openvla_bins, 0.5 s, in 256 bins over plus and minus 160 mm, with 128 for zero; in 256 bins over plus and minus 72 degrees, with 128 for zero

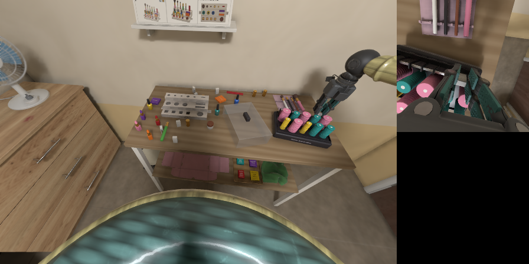R 603 -109 708, 0 64 77, 96 22 -18, 21. Camera 582, 0 -64 -77

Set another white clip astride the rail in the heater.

129 129 127 128 128 128 82
